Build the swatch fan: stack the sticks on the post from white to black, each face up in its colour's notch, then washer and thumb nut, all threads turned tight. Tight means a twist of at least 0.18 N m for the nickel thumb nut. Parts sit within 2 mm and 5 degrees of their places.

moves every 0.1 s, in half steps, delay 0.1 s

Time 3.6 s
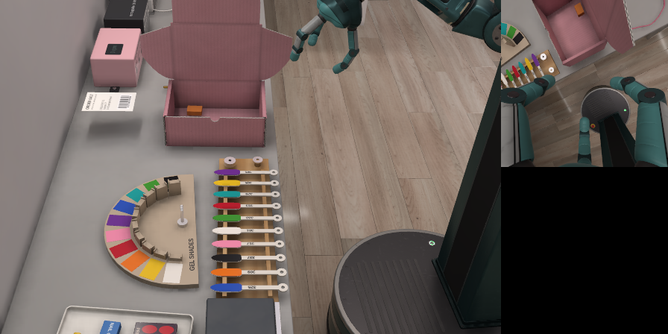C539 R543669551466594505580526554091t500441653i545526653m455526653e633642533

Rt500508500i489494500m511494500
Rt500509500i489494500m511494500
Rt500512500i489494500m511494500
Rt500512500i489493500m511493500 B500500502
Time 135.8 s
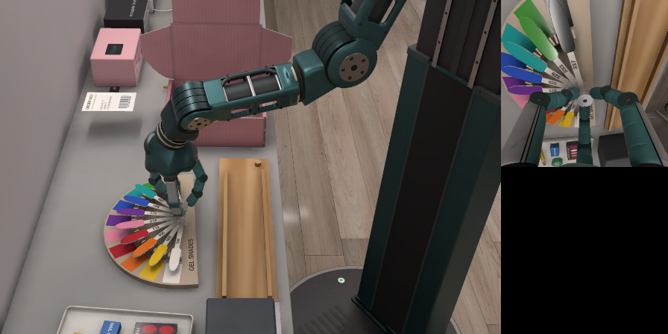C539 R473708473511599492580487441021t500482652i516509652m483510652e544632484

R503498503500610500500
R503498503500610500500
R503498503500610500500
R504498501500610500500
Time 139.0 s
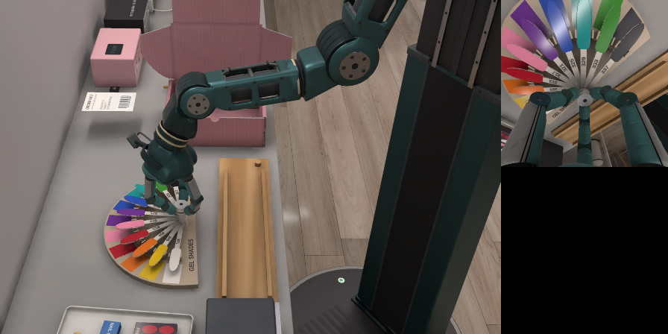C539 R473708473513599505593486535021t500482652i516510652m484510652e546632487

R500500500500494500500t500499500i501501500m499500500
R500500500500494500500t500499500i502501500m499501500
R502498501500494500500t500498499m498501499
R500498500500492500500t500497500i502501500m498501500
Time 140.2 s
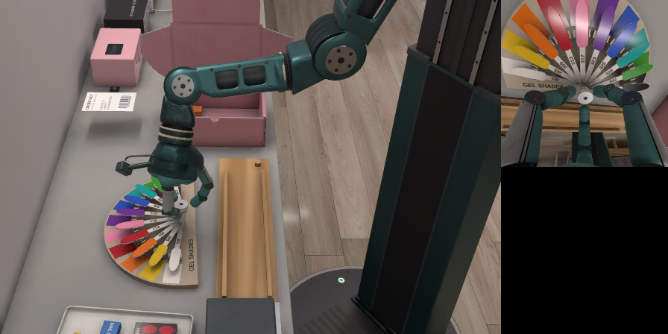C539 R474706472503599513520487597032t500475652i521512652m479512652e541631488

R503500500500392500500
R502500501498390499500
R502500501500392497500
R502498501501392498500
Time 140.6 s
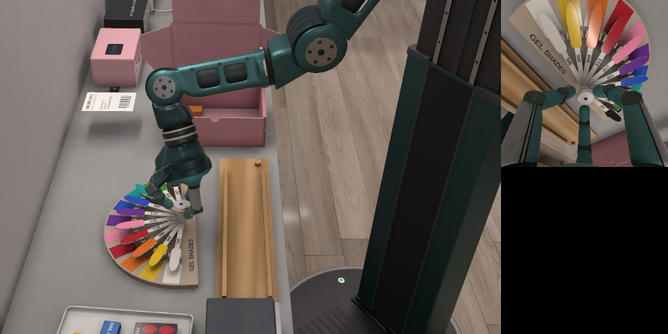C539 R474707473492599510442487581032t500475652i521512652m479512652e532627487

R500500503500392500500
R500500503500390500500
R502498501500392500500
R500500503500392500500
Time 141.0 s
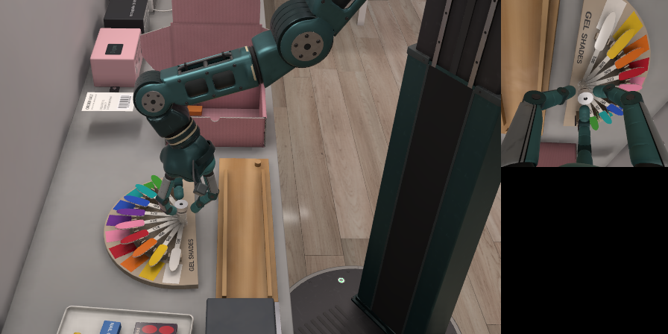C539 R474707473487599502402487512032t500475652i521512652m479512652e525622484

R499500502500392500500
R499500502500392500500
R499500502500392500500
R497500500500392500500
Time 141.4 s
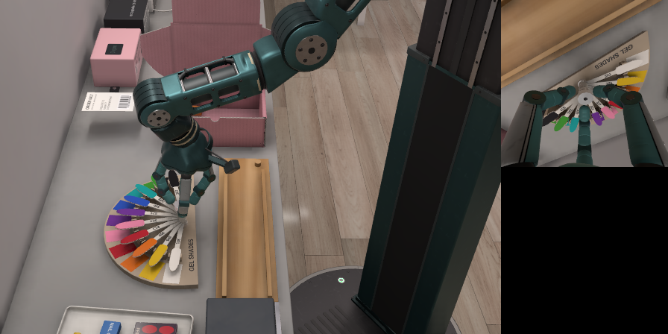C539 R474707473490599491424486436032t500475652i521512652m479512652e526623481

R497500500502392501500
R499500502502392501500
R500500500500392500500
R498500499500392500500
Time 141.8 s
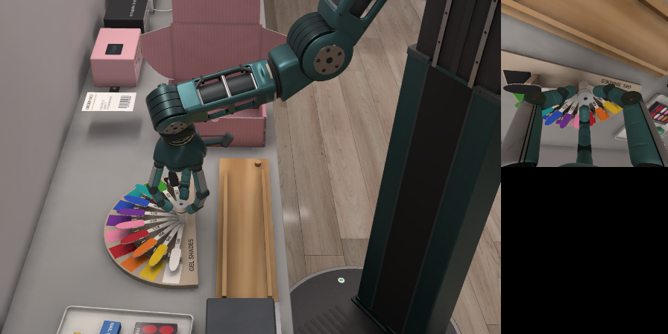C539 R474707473500599486495486401032t500475652i521512652m479512652e533626480

R498500499502392501500
R498500499502392501500
R498500499500392500500
R498500499500394500500
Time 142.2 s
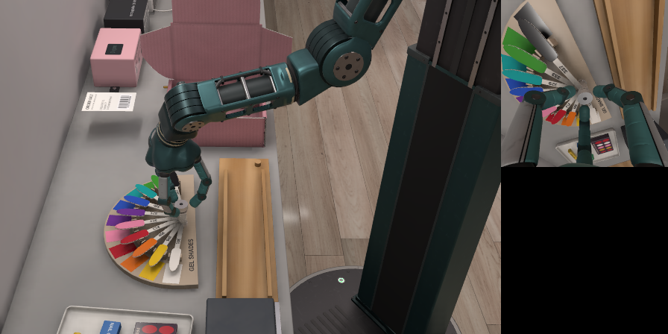C539 R473706473510599491570487429032t500475652i521512652m479512652e541630482

R500502497499404502500
R501504498500418500500
R500504500500440500500
R502504501498462499500
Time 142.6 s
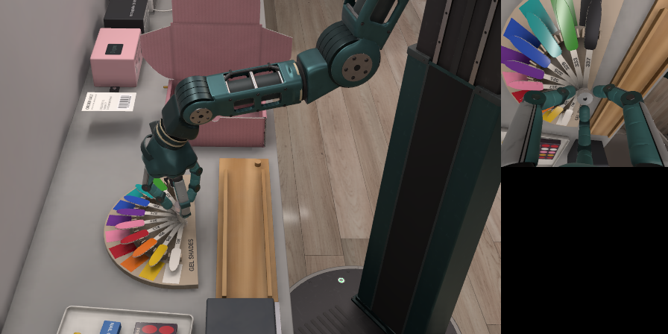C539 R473707473513599499598487488032t500475652i521512652m479512652e546632485

R502502501498480499500
R502502501500494500500
hold
R501500498
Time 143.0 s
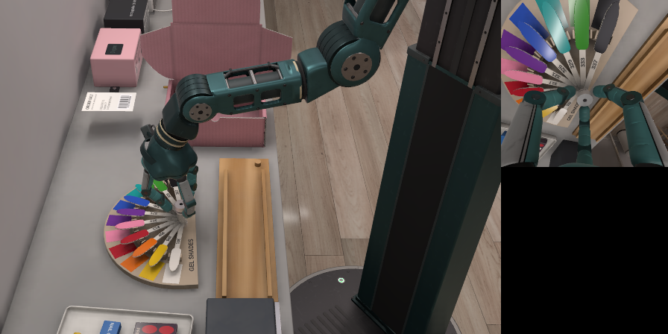C539 R473707473514599500599486501032t500475652i521512652m479512652e546633486

Rt500502500i498499500m502499500
Rt500504500i496498500m504498500
hold
Rt500504500i496498500m504498500
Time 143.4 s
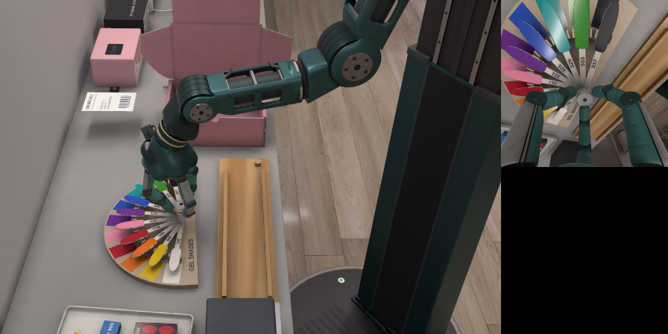C539 R473707473514599500599486501027t500478652i519511652m481511652e546633486

Rt500501500i498499500m502499500
Rt500504498i494497497m505497497
Rt500506497i491495495m509495495
Rt500506497
R500500500500502500500
R499498502500518500500t500506498i492495496
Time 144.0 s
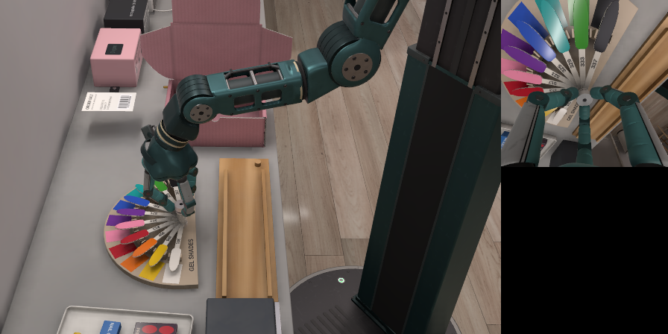C539 R474708473514599500599486501022t500480651i517510652m484509651e546633486

R499498502500540500500
R497498503502564501500
R497498503502582501500i491495496m509495496
R500498503502596501500
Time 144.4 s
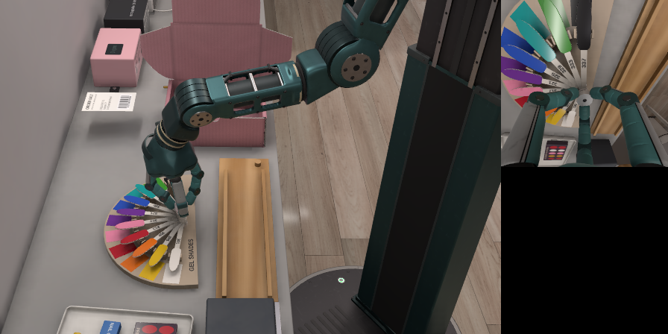C539 R474708473513599495593487465021t500481651i516509651m483510651e545632485

R500498503500606500500
R500498503500610500500
R502498501500610500500
R502498501500610500500
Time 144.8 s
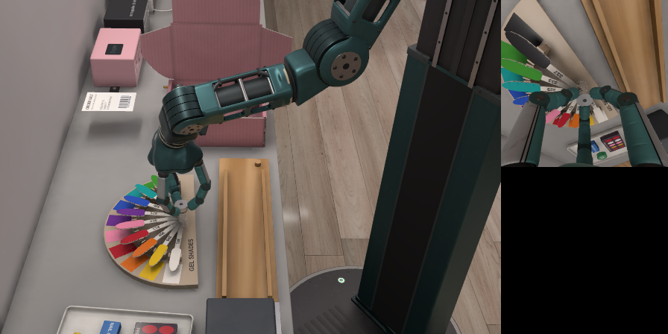C539 R474707473505599488540487409021t500481651i516509652m483510652e540630482

R502498501501610498500
R504498501500610497500
R503500500498610499500
R503500500498612499500
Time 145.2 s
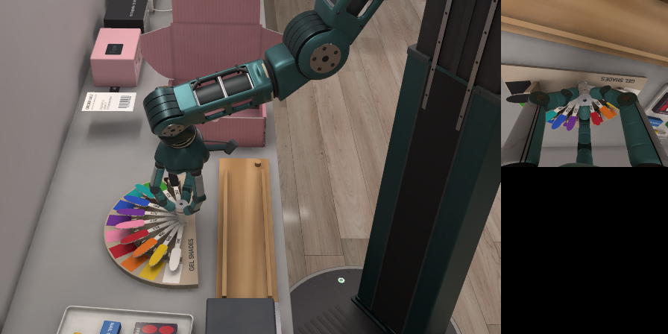C539 R474708473494599488460487409021t500481651i516509652m483510652e531625480

R504498498498610499500
R504498498498610499500
R503498497498610499500
R503498497497612500500
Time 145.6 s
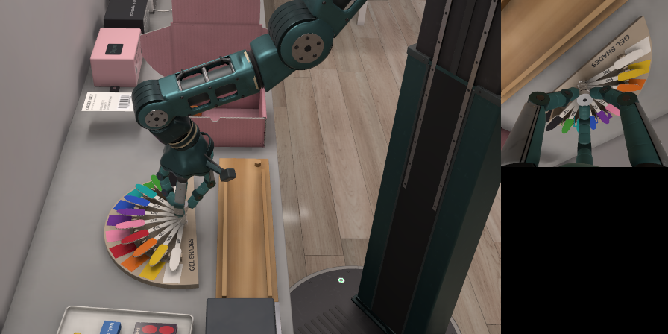C539 R474707473487599497406487468021t500481651i516509652m483510652e525622481

R501498496497612500500
R501498496497612500500
R501500496497610500500
R501498496497612500500
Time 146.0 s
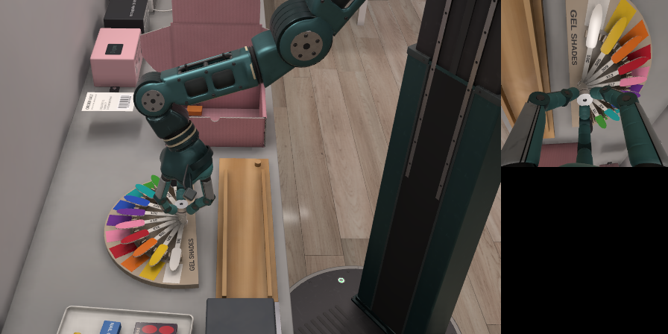C539 R474707473489599508413486548021t500481652i516509652m484510652e525622484

R500498494499612502500
R498500496497610503500
R498498496497612503500
R497498497497612503500
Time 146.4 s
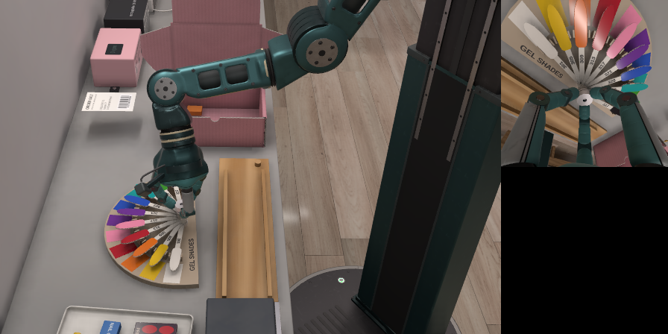C539 R474708473498599514477486596021t500481652i516509652m484509652e533627487

R495498496497610503500
R495498496497610503500
R496498499499608502500
R496498499502598501500i491496495
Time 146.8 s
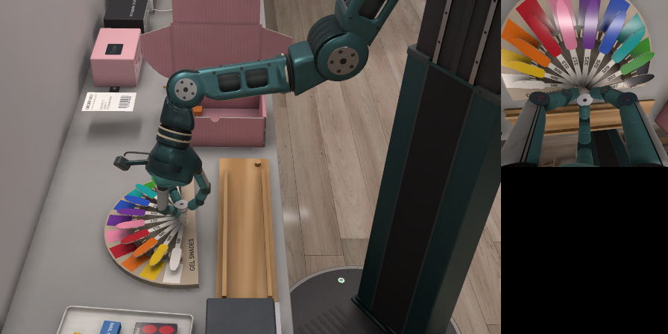C539 R474708473508599511556486582021t500481651i516509652m484509652e541631488

R498500499502584501500i491496495
R498500499500562503500i491496496
R500498500500540500500i491496496
R500498500500520500500
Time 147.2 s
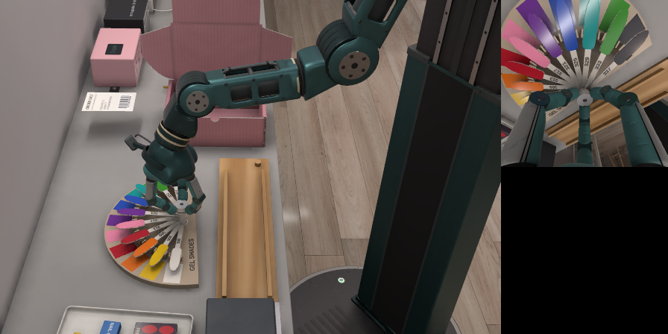C539 R474708473513599505591486540021t500481651i516509652m484509652e546632487

hold
Ri491496496
Ri491496496
Rt500504498i493497497m507496496
R498500499500498500500t500501499i498499499m502499499
R498500499500496500500t500499500i501500500m499500500
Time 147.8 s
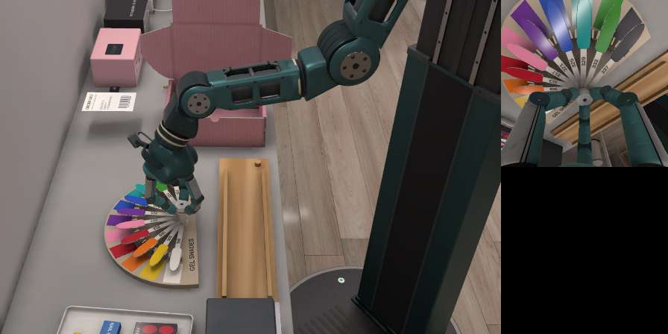C539 R474708473513599505593486535021t500481651i516509652m484509652e546633487

R500498500500496500500m499501500
R501500498500496500500t500498500i501501500m499501500
R501500498500494500500t500497500i502501500m498501500
R501498498500492500500
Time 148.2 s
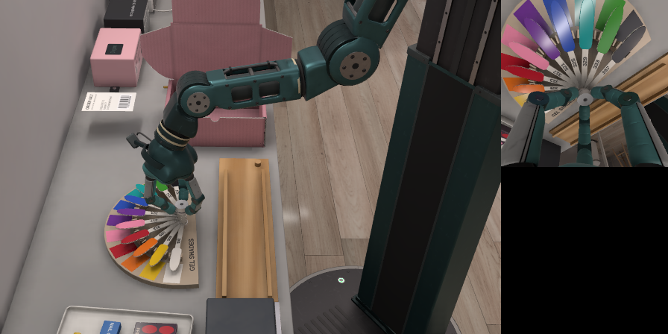C539 R473707473512599505592487538025t500480651i518511652m482510652e546633487

R500496500500478500500
R500496500500460500500
R498496499500438500500t500499500i501501500m499501500
R501498498500418500500t500498501m498501500
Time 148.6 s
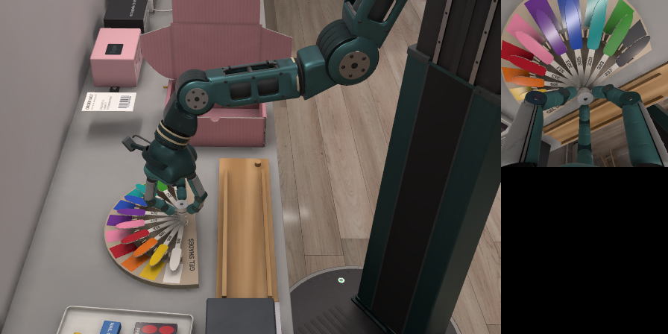C539 R473707473511599507584487553028t500477651i520511652m480511652e545632487

R501498498499404502500
R501498498497396500500i501501500
R503500500500394500500
R503500500500394500500
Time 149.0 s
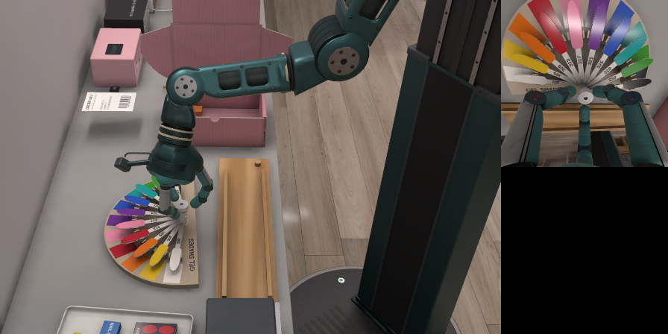C539 R474706472504599512530487595032t500476652i521512652m479512652e541631488

R502500501501394498500
R500500503501396498500
R502502501500404500500
R502504501500418500500
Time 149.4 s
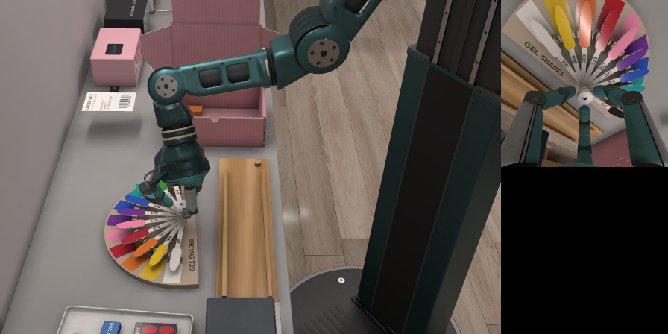C539 R474706473494599512453486587033t500475652i521512652m479512652e532627487

R502504501500440500500
R499502502500462500500
R499502502500482500500
R498500499500494500500
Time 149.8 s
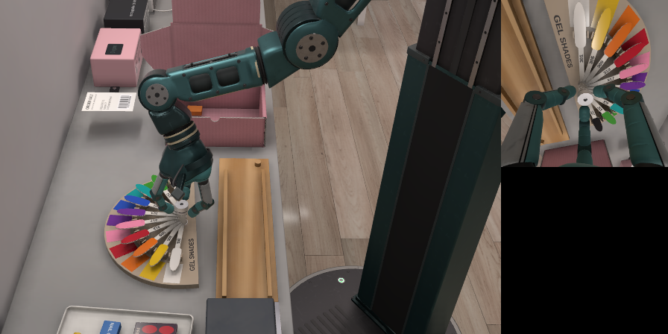C539 R474707473489599507418487556033t500475652i521512652m479512652e527624486

hold
R500500500
Rt500503500i498499500m502499500
Rt500505500i496498500m504498500
Rt500505500
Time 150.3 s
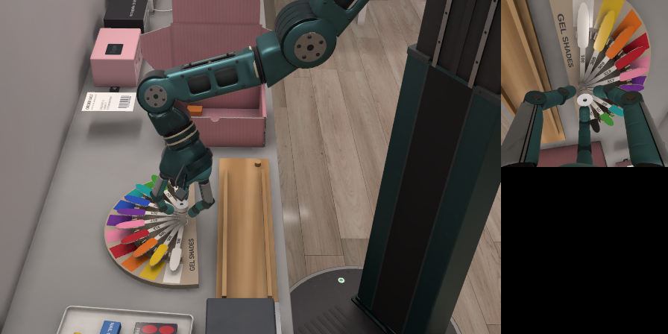C539 R474707473489599507417487554032t500476652i521512652m479512652e527624486

Rt500504500i496498500m504498500
Rt500502499i498499499m502499499
Rt500505497i495497497m506497497
Rt500508496i491495495m510494495
Ri491495495
R500498500502504501500i491495496
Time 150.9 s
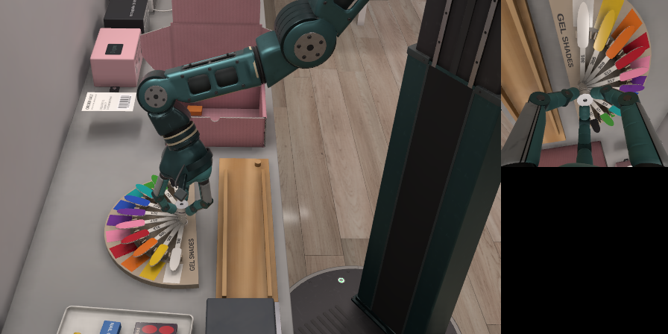C539 R474708473489599507417487554021t500482651i517510651m483510651e527624486

R500498500500520500500
R500498500500538500500
R498498499500562500500
R500498497500580500500
